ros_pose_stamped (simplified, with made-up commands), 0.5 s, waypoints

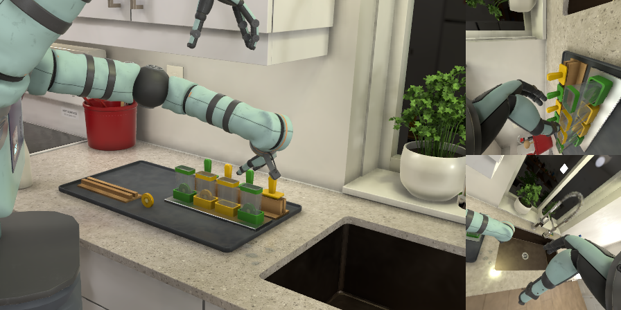R 406 13 462, 0 0 -100, 100 0 0, 81, tips 13 -10 103, 18 89 104, 3 90 105. L 548 300 138, -45 57 -69, -78 -62 0, 46, tips 12 -10 105, 17 -69 106, 3 -69 106. Base. Camera 174 -921 563, 25 92 -29, 97 -26 2
right_pose: {position: {x: 0.4055, y: 0.0129, z: 0.4625}, orientation: {x: -0.707, y: -0.707, z: -0.001, w: 0.001}}
right_gripper: {position: 0.0806}
right_thumb: {thumb_x: 0.0126, thumb_y: -0.0103, thumb_z: 0.1033}
right_index: {index_x: 0.0178, index_y: 0.0890, index_z: 0.1043}
right_middle: {middle_x: 0.0034, middle_y: 0.0896, middle_z: 0.1053}
left_pose: {position: {x: 0.5478, y: 0.3000, z: 0.1377}, orientation: {x: -0.827, y: 0.401, z: 0.355, w: 0.170}}
left_gripper: {position: 0.0457}
left_thumb: {thumb_x: 0.0122, thumb_y: -0.0104, thumb_z: 0.1047}
left_index: {index_x: 0.0174, index_y: -0.0688, index_z: 0.1057}
left_middle: {middle_x: 0.0033, middle_y: -0.0686, middle_z: 0.1056}
base: {forward: 0.0000, left: 0.0000, turn_left: 0.000}

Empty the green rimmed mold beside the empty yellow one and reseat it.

right_pose: {position: {x: 0.4053, y: 0.0139, z: 0.4626}, orientation: {x: -0.707, y: -0.707, z: 0.001, w: 0.000}}
left_pose: {position: {x: 0.5567, y: 0.2885, z: 0.1271}, orientation: {x: -0.823, y: 0.399, z: 0.365, w: 0.176}}
left_gripper: {position: 0.0464}
left_thumb: {thumb_x: 0.0123, thumb_y: -0.0101, thumb_z: 0.1047}
left_index: {index_x: 0.0173, index_y: -0.0691, index_z: 0.1057}
left_middle: {middle_x: 0.0034, middle_y: -0.0687, middle_z: 0.1056}
base: {forward: -0.0002, left: -0.0001, turn_left: 0.000}
